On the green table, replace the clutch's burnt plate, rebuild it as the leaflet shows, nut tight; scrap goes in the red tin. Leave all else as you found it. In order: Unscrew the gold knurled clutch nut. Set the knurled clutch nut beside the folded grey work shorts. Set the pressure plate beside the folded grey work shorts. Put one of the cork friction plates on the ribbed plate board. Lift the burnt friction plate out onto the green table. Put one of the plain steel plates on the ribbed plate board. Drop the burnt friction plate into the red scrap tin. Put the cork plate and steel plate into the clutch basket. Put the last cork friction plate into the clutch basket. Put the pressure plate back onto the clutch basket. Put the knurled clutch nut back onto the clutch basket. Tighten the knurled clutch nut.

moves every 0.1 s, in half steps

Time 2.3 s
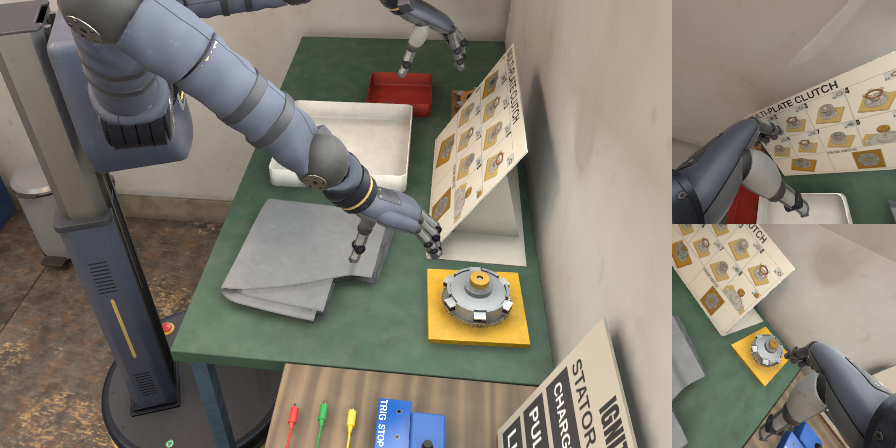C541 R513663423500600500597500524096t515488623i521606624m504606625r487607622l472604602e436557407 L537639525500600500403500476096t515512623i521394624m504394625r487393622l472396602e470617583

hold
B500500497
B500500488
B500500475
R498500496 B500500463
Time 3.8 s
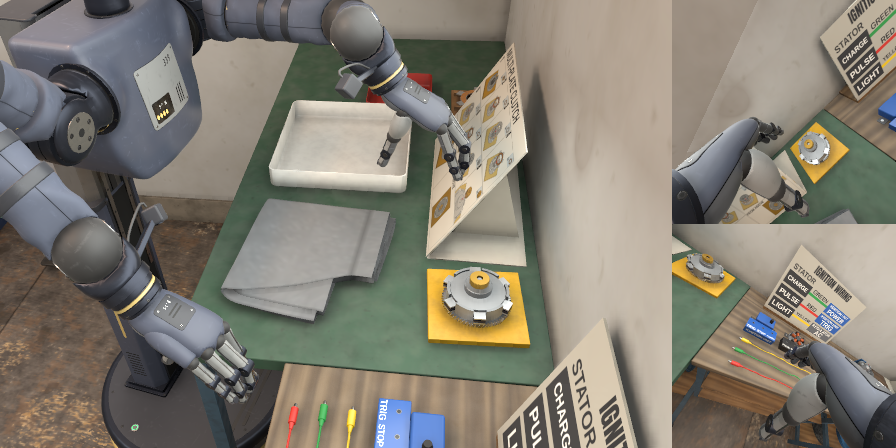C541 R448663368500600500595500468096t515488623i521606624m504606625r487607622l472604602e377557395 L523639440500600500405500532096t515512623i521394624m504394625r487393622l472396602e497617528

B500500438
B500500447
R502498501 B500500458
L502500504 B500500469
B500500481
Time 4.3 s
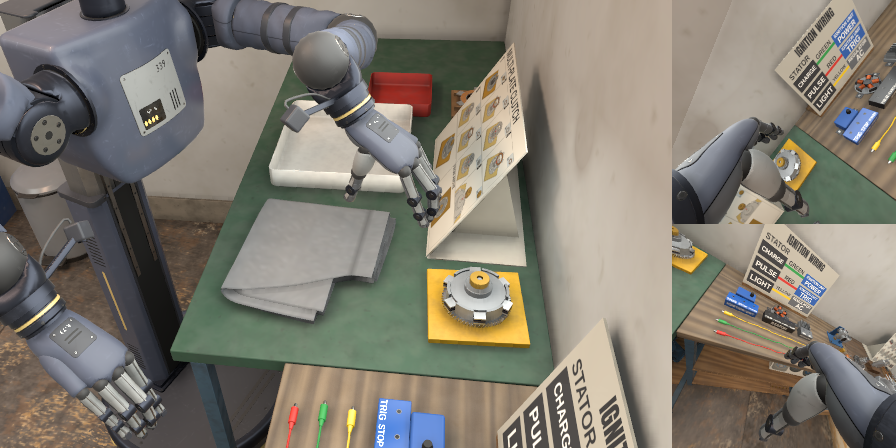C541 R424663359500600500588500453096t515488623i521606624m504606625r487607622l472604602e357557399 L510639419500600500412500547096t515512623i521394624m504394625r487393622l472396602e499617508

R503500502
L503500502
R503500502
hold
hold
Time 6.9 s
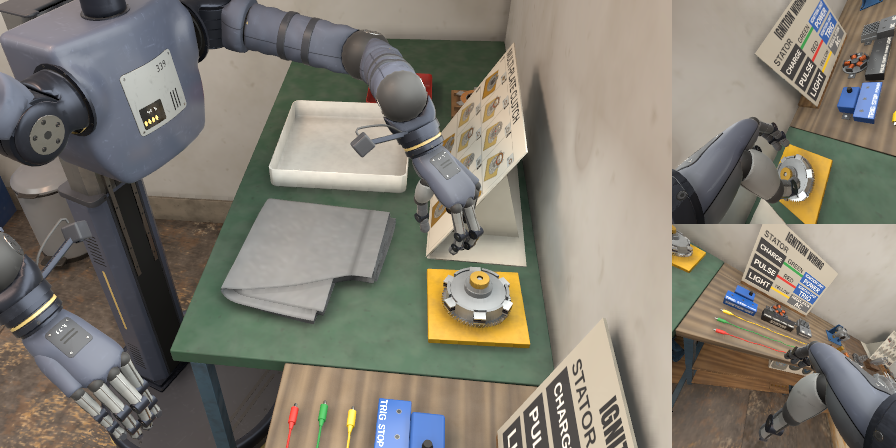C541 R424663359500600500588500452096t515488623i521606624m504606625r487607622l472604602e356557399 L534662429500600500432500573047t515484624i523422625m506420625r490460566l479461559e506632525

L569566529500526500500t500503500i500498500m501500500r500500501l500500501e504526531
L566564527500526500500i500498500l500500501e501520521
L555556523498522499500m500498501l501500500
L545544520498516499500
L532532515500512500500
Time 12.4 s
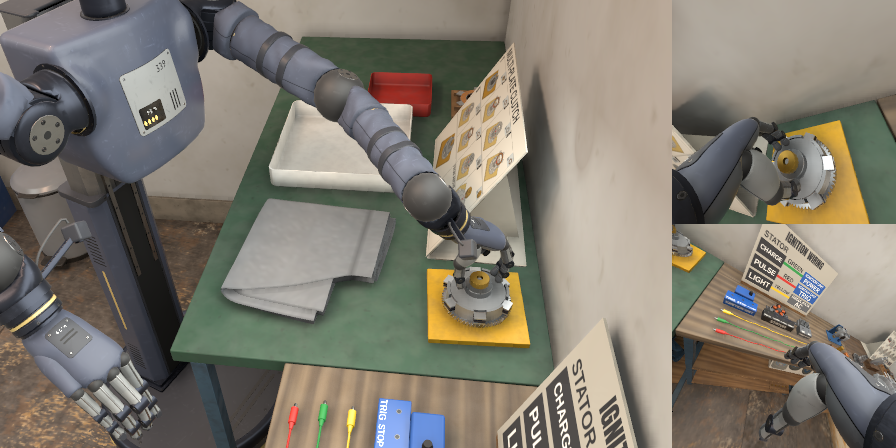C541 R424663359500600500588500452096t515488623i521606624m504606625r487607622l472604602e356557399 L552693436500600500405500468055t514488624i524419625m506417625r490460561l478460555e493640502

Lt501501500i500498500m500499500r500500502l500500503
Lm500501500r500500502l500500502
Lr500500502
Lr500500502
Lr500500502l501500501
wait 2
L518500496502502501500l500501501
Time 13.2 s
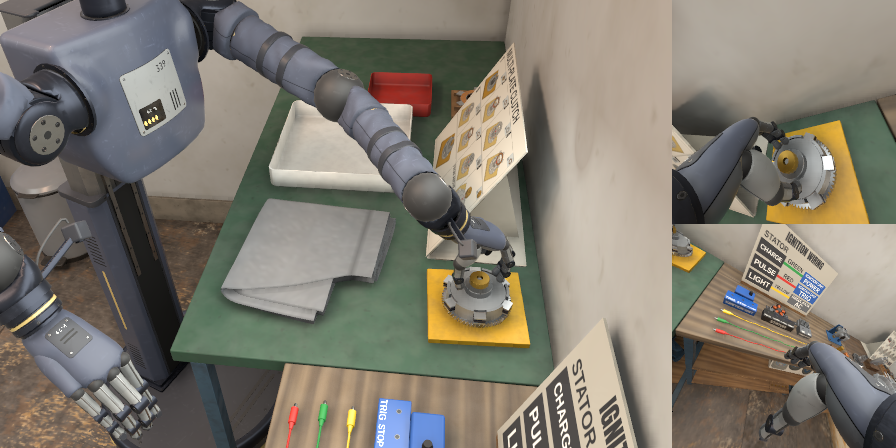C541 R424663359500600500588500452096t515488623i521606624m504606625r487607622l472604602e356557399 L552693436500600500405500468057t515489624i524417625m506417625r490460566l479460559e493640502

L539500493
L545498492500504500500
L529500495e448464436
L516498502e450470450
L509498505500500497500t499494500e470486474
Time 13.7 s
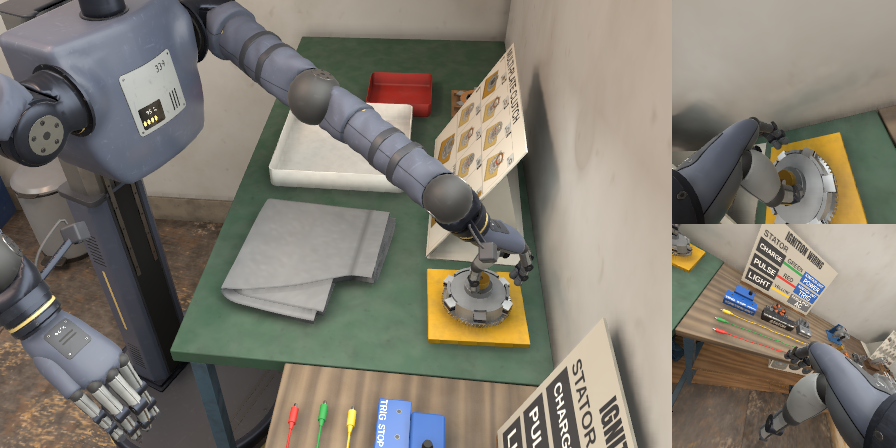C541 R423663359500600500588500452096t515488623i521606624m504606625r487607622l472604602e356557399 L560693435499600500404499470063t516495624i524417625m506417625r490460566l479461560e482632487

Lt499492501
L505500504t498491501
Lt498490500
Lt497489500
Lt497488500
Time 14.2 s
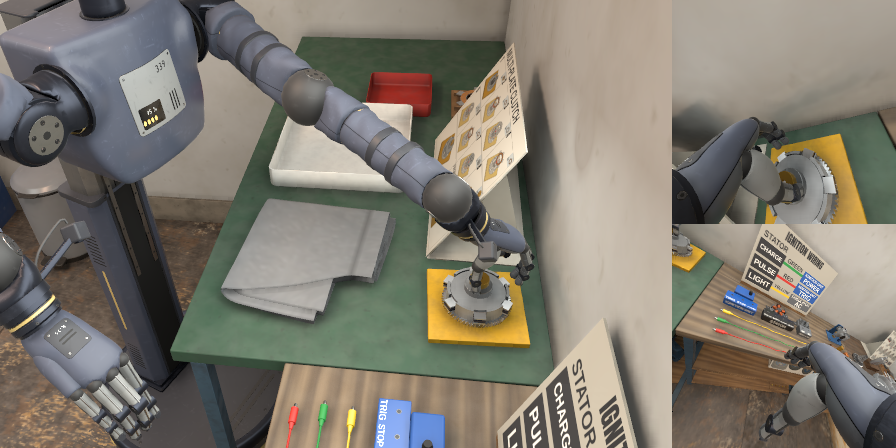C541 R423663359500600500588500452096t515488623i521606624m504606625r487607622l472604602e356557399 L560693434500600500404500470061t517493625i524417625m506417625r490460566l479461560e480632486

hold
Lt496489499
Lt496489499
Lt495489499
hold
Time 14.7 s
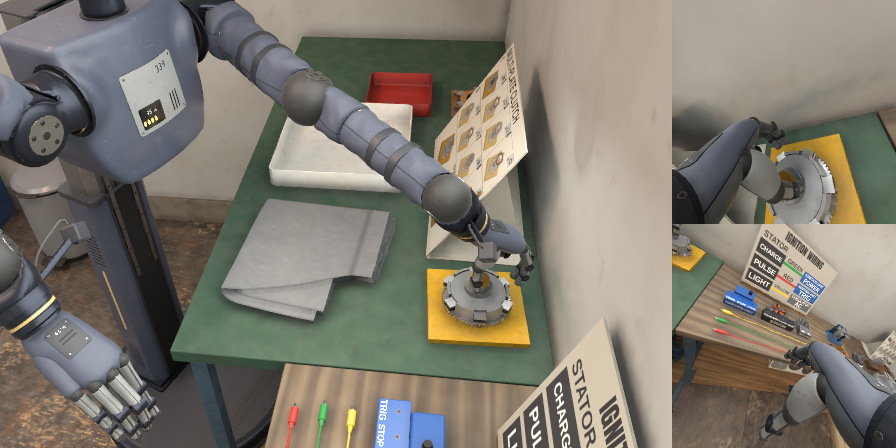C541 R423663359500600500588500452096t515488623i521606624m504606625r487607622l472604602e356557399 L560693434500600500404500470057t517490625i524417625m506417625r490460566l479461560e480632486

Lt494490499
hold
Lt493490498
L509500505500506500500e533514529
L509500505500512500500e562526564
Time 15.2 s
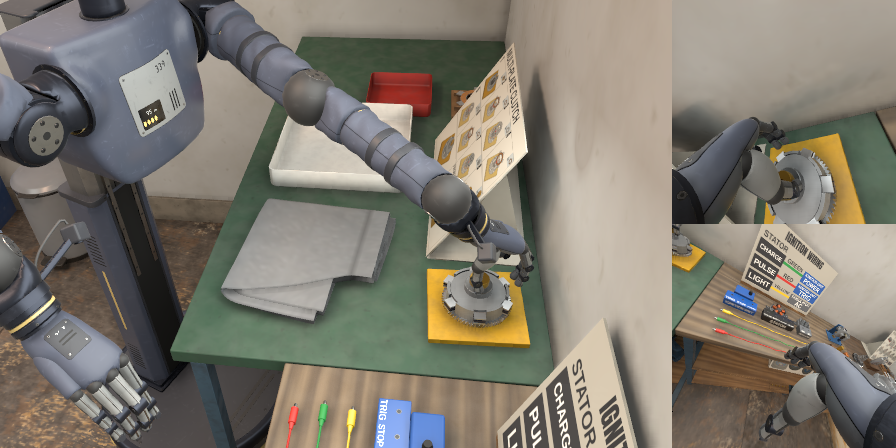C541 R423663359500600500588500452096t515488623i521606624m504606625r487607622l472604602e356557399 L559693434500600500404500472056t516488624i524417625m506417625r490460566l479461560e482633488

L511500509500516500500t493492499e557520563
L507502511502516501500t493493499
L508500509502518501500t492494499
L508502503500526500500t490494499
L510502500500534500500
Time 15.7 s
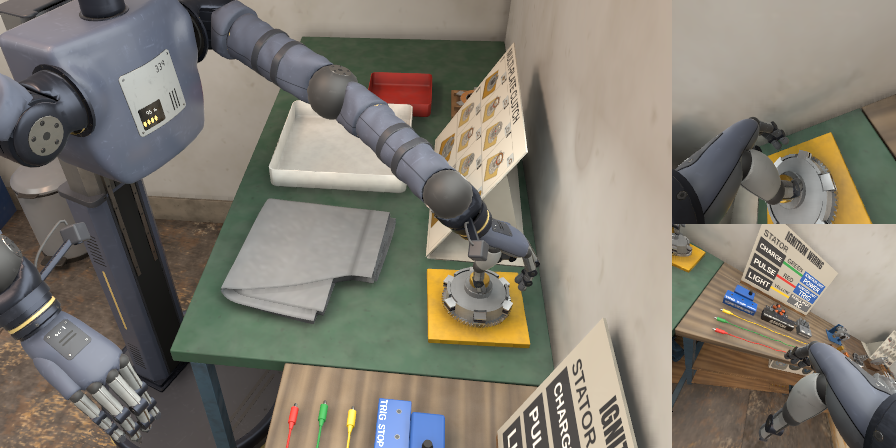C541 R423663359500600500588500452096t515488623i521606624m504606625r487607622l472604602e356557399 L560693432500600500401500488055t518487624i524417625m506417625r490460566l479461560e492636498

L510502500500538500500t489495499
L510502500502540501500
L512500502503540500500
L512500502501540498500t488497499
L512502504500540500500t487498499
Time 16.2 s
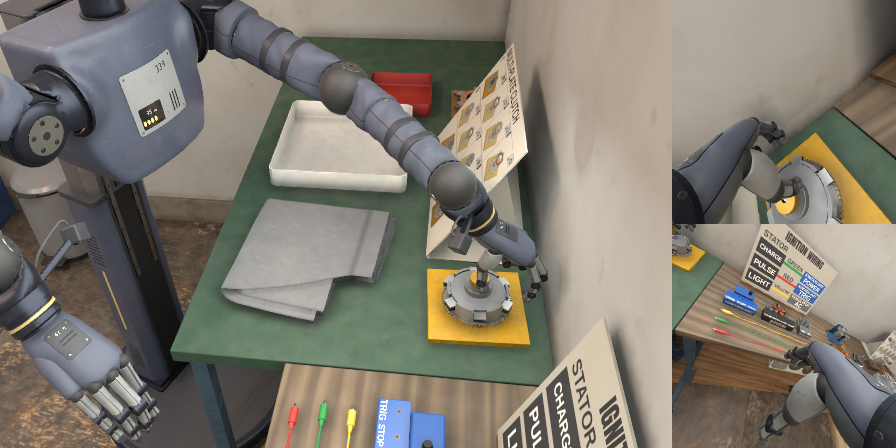C541 R423663359500600500588500452096t515488623i521606624m504606625r487607622l472604602e356557399 L562693429500600500403500523052t518484624i524417625m506417625r490460566l479461560e496638505

L512502507500540500500t487501499
L510502510500540500500t488505499
L506502512500538500500t491509500
L504504518499524502500t496511500
R497500500 L501500521499510502500t501509500
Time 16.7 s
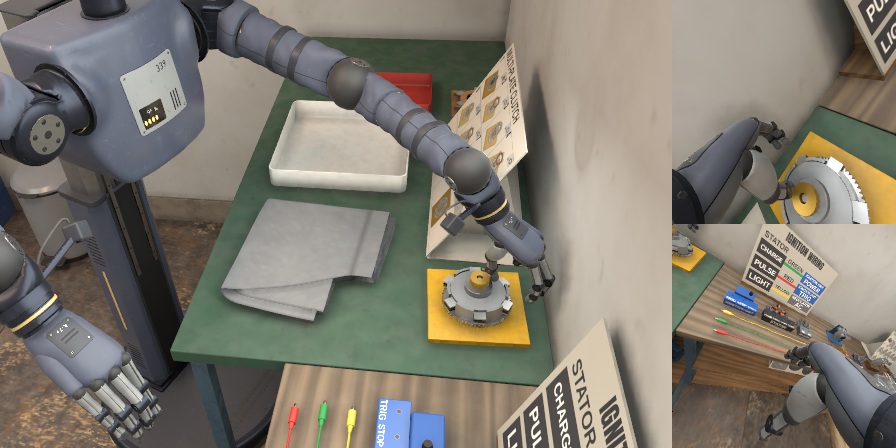C541 R424663359500600500588500452096t515488623i521606624m504606625r487607622l472604602e356557399 L565693432500600500414500551055t504487623i524417625m506417625r490460566l479461560e499639512

L496500525t506505501e519502541
L487500523t509501501
L479500517t508498501
L474500507
L472500496
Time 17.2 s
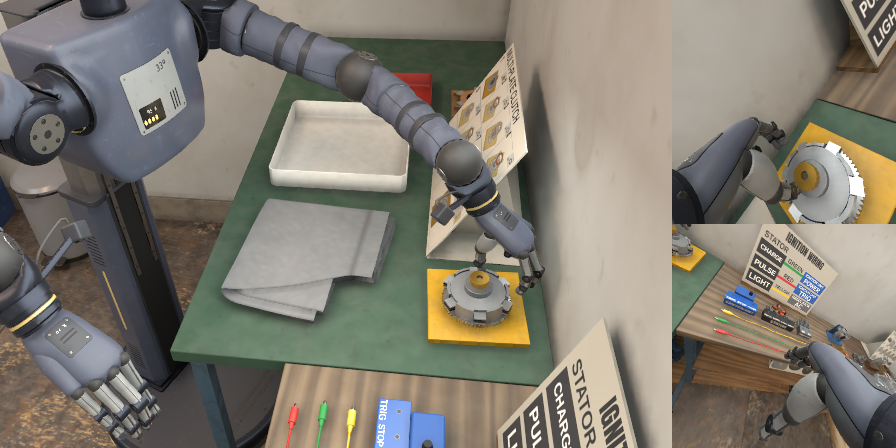C541 R424663360500600500588500452096t515488623i521606624m504606625r487607622l472604602e356557399 L561693437500600500415500552057t512489624i524417625m506417625r490460566l479461560e503641521

L472500483t504500500
L481498472
R501500498 L492498465t507499500
L504498462t509495500
R500502497 L513498464t510490501
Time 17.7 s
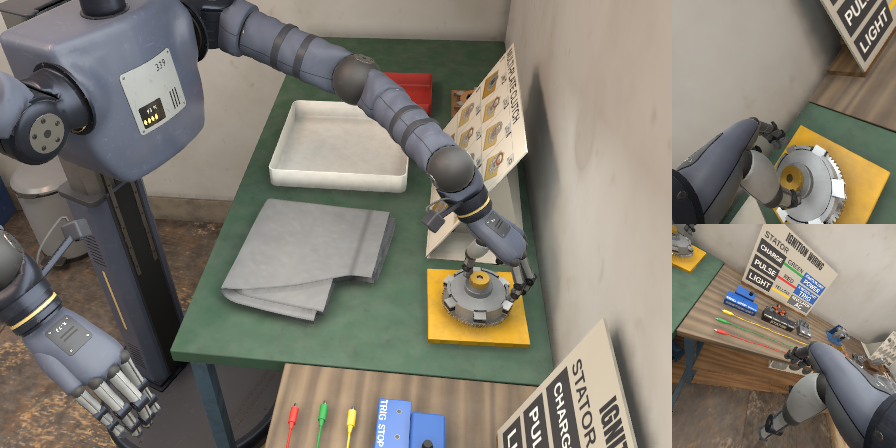C541 R423663360500600500588500452096t515488623i521606624m504606625r487607622l472604602e356557399 L557693432499600501415499552069t511501624i524417625m506417625r490460566l479461560e501641516

L524496473t509484500
L534500489t502482500
R506500499 L537500509t497484500
L533500523t495490500
L522500533t493496500
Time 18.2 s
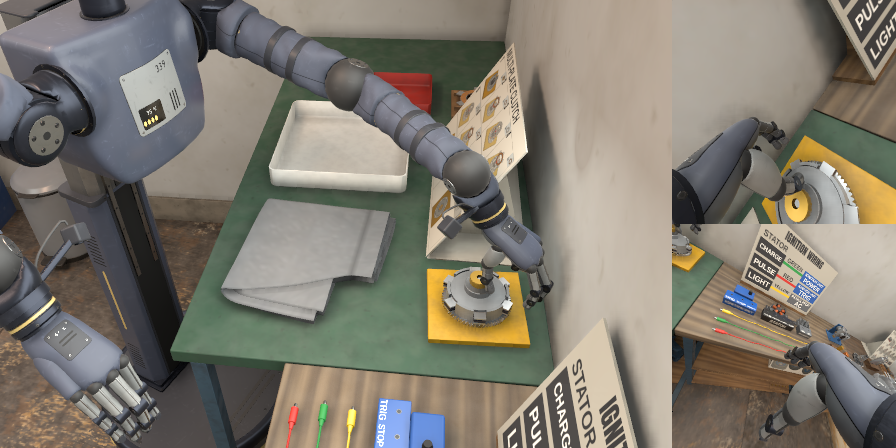C541 R424663359500600500588500452096t515488623i521606624m504606625r487607622l472604602e356557399 L564693429500600500415500552048t522480624i524417625m506417625r490460566l479461560e498638509

L511500534t492502500
L499502530t493506500
L489500524t497508500
L480498515t500507500
L475500506
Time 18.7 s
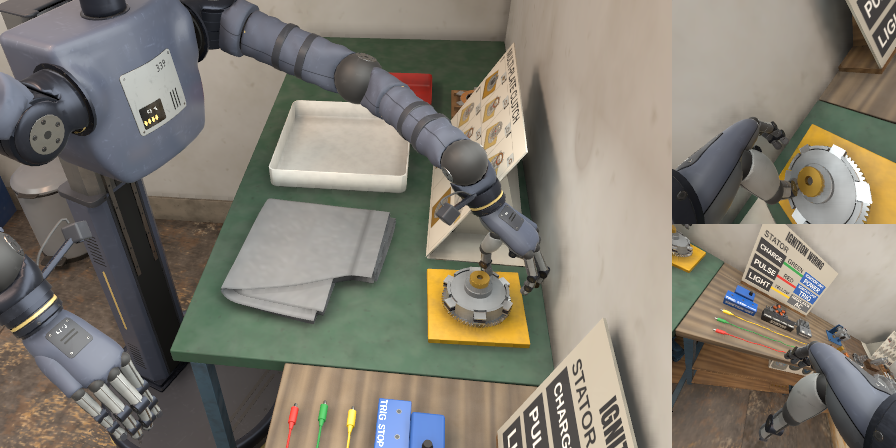C541 R424663359500600500588500452096t515488623i521606624m504606625r487607622l472604602e356557399 L563693436500600500415500552054t514486624i524417625m506417625r490460566l479461560e502641520

L474500494t501503500e504500511
L472500483t502503501e501496496
L478498473t504503501
L486498463t507502501
R497502498 L497498459t510498501
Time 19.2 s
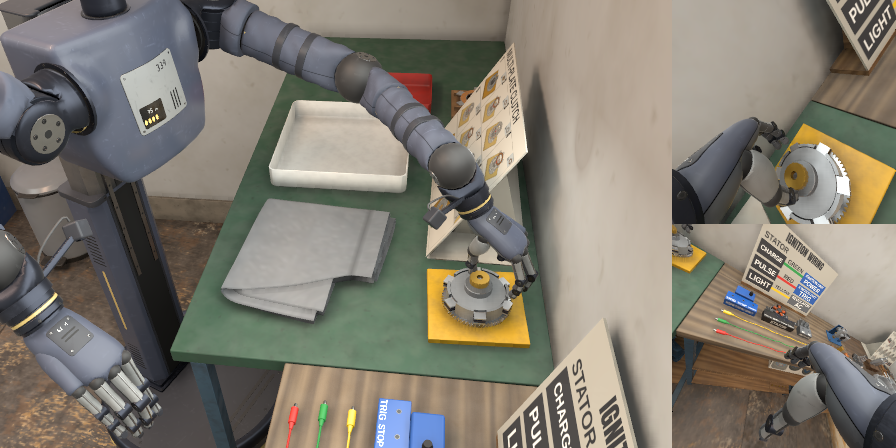C541 R424663360500600500588500452096t515488623i521606624m504606625r487607622l472604602e356557399 L558693434500600501415499552065t507497624i524417625m506417625r490460566l479461560e502641518

L509498463t512492501
L522498472t513485501
L534498486t507480500
R506500499 L538500507t499481500
R505498504 L533500523t496487500
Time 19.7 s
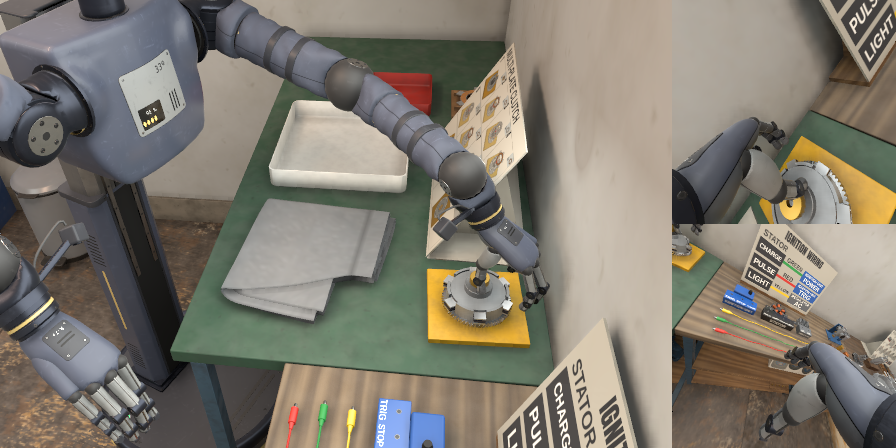C541 R423663359500600500588500452096t515488623i521606624m504606625r487607622l472604602e356557399 L562693428499600500415499552054t525486624i524417625m506417625r490460566l479461560e498638509

L521500532t494494500
L511500534t492500500
L499500530t492505500
L491500524t494507500
L492500514t497508500
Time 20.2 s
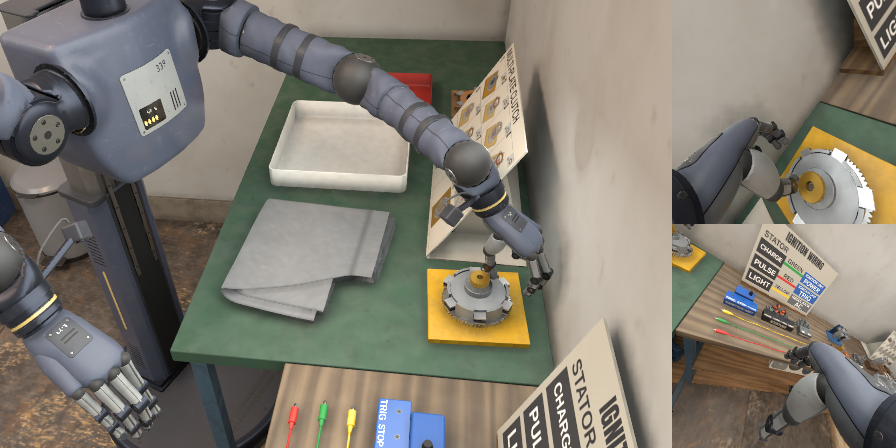C541 R424663359500600500588500452096t515488623i521606624m504606625r487607622l472604602e356557399 L564693435500600500415500552050t515482624i524417625m506417625r490460566l479461560e502640517

Lt499507500
Lt501505501
hold
hold
Lt501500500
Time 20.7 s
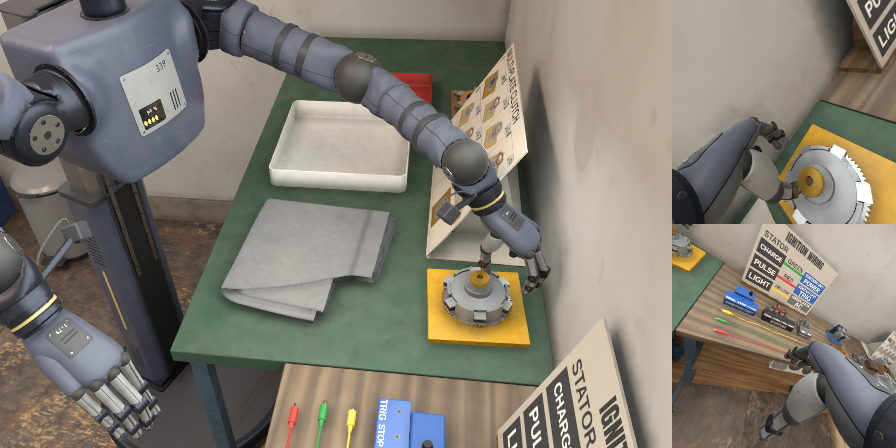C541 R424663359500600500588500452096t515488623i521606624m504606625r487607622l472604602e356557399 L564693436500600500415500552057t514490625i524417625m506417625r490460566l479461560e502640519

L493498502
L483498502
L474500497
L472500488t502501500
L476500479t504501500
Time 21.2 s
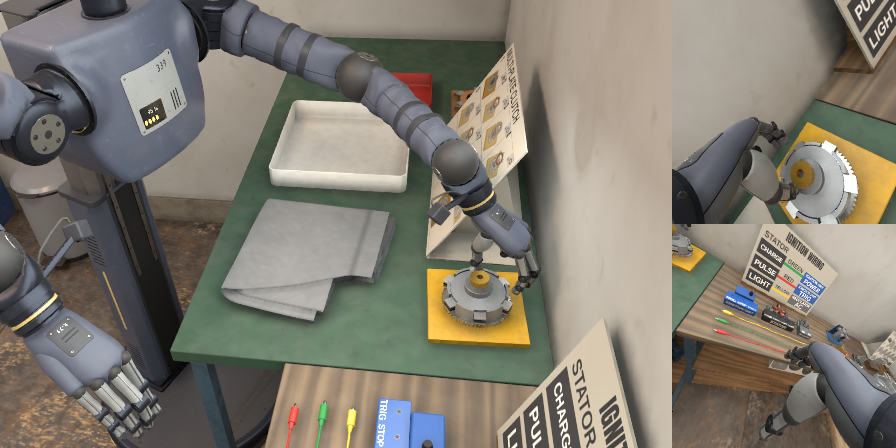C541 R424663360500600500588500452096t515488623i521606624m504606625r487607622l472604602e356557399 L559693436500600500415500552058t510490624i524417625m506417625r490460566l479461560e503641521

L482500468t506501500
L491498463t509498500
R498502496 L503498461t512494501
L515498466t513488501
L527498473t514483501
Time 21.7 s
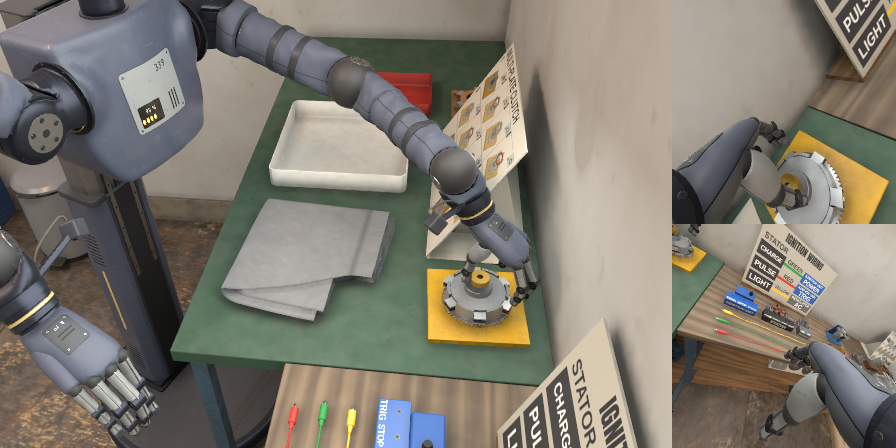C541 R423663360500600500588500452096t515488623i521606624m504606625r487607622l472604602e356557399 L558692429499600500415499553068t521501624i524417625m506417625r490460566l479461560e499640513

L537500491t505479500
L537500514t499483499
L528498530t496491499
L515498535t495497500
L504500531t493502500e519504541
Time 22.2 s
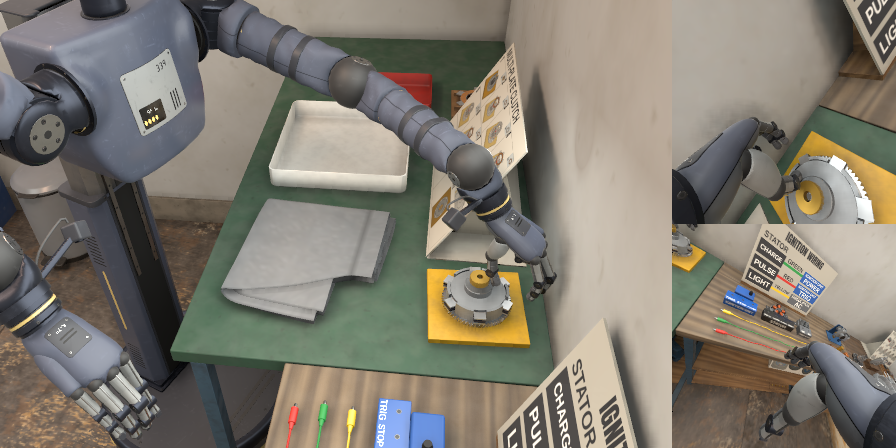C541 R423663360500600500588500452096t515488623i521606624m504606625r487607622l472604602e356557399 L565692433500600500415500552046t521478623i524417625m506417625r490460566l479461560e499639512

R500500500 L493502525t493506501e521504545
L484500518t494507501
L476500511t497507501
L472498500t499507500
L473498489t501506500
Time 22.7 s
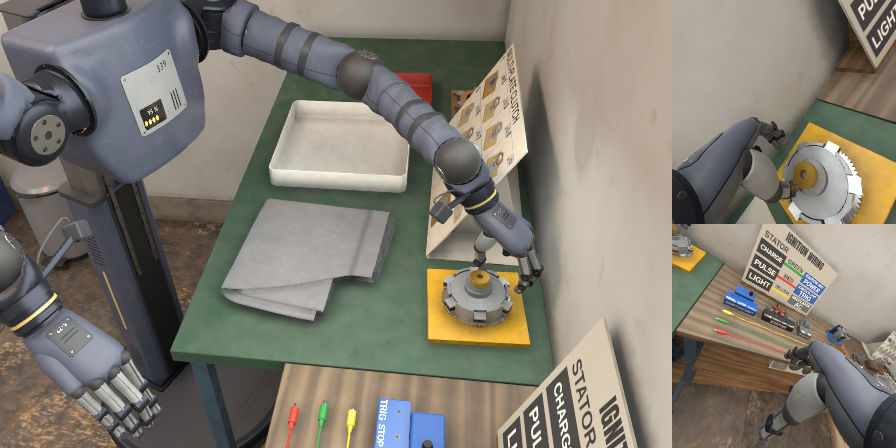C541 R424663360500600500588500452096t515488623i521606624m504606625r487607622l472604602e356557399 L560693436500600500415500552054t511486624i524417625m506417625r490460566l479461560e503641521

L477500484t503506500
Lt505505500
L493498489t507502501
R498500499 Lt508499501
Lt509497501
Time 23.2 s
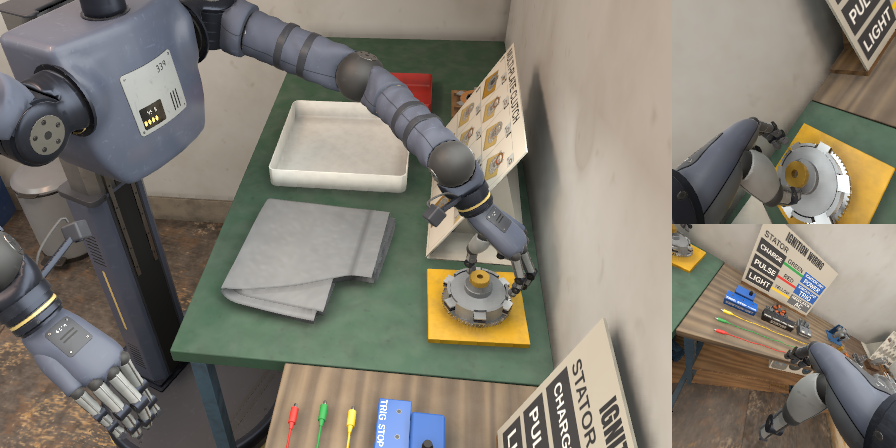C541 R423663360500600500588500452096t515488623i521606624m504606625r487607622l472604602e356557399 L558693435500600500415500552063t512495624i524417625m506417625r490460566l479461560e503641521

Lt508494501
R501502498 L500500497t508493500
Lt507491500
Lt507491500
L500498487t506490500
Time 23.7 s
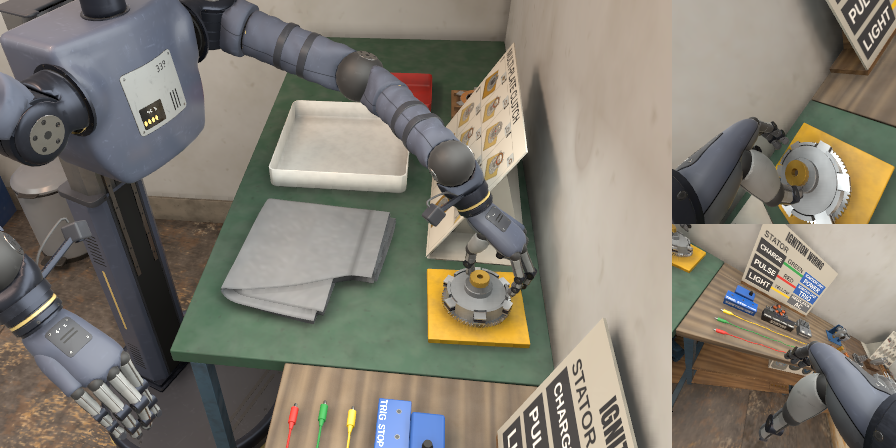C541 R424663360500600500588500452096t515488623i521606624m504606625r487607622l472604602e356557399 L558693435500600500415500552063t515495624i524417625m506417625r490460566l479461560e503641521

L497498475t506489500
L499496466t507487500
L509496463t507484500
L522498472t504481500
L532500485t499482500
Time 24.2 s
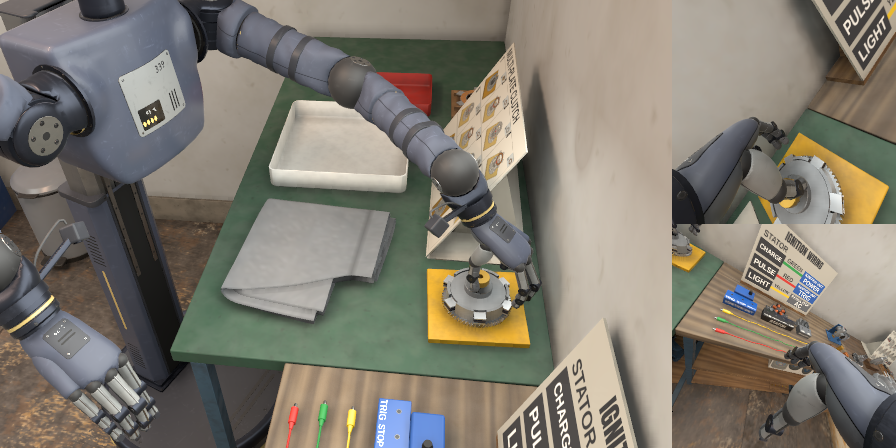C541 R423663359500600500588500452096t515488623i521606624m504606625r487607622l472604602e356557399 L559692428500600500415499553054t524486624i524417625m506417625r490460566l479461560e500640512

L534500502t496489499
L530498516t495496500
L523498523t495504500
R499498502 L512498527t495509501
L502500527t497509500
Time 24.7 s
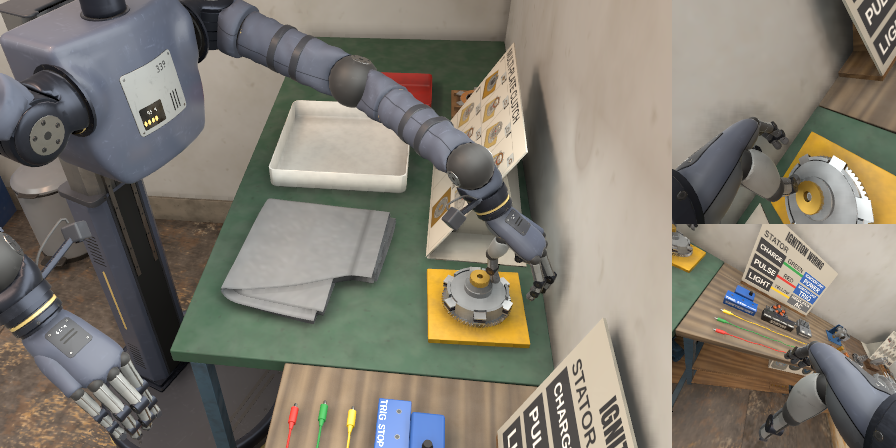C541 R424663359500600500588500452096t515488623i521606624m504606625r487607622l472604602e356557399 L565692433500600500415500552050t516482624i524417625m506417625r490460566l479461560e500639512

L493502525t498509500
L484502520t499510500
L476498511
L472498500t501505500
L472500488
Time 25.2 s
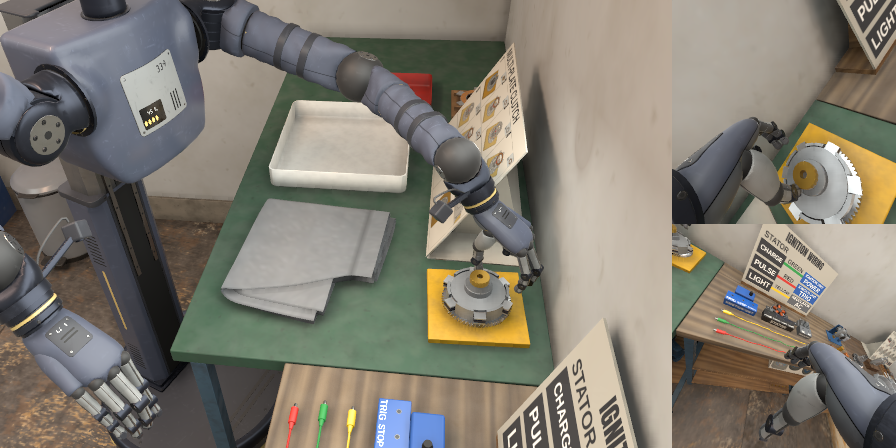C541 R424663360500600500588500452096t515488623i521606624m504606625r487607622l472604602e356557399 L560692436500600500415500552061t513493624i524417625m506417625r490460566l479461560e503641521

L477500477e496494489
L485498470t504499500
L495498468t506496501
L506498467t508492501
R500502497 L518498468t509488501
